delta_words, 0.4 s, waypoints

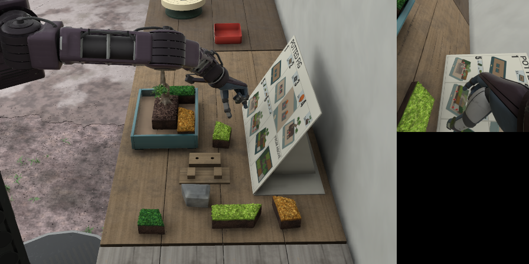R 98 855 1267, 26 91 -33, 67 8 74, 43, tips 12 1 104, 13 77 105, 6 37 62, -8 34 56, -18 33 50. Base. Camera 957, -1 59 80, 100 2 0

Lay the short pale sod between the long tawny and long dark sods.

R left 10 down 11 near 11 tipaway 4 cw 29 tipleft 2t500500500i499500500m500500500r500500499l500500500
